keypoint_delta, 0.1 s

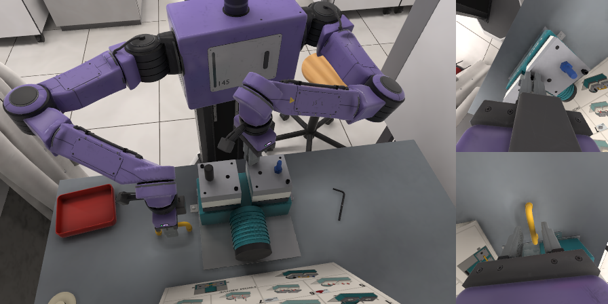R -148 748 313, 0 100 0, -13 0 99, 39. L 54 636 440, 0 100 0, 56 0 -83, 8. Base. Camera 807, -1 81 58, 100 1 0

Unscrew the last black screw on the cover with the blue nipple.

R500500500 L500501500497499507502499492 B500500500
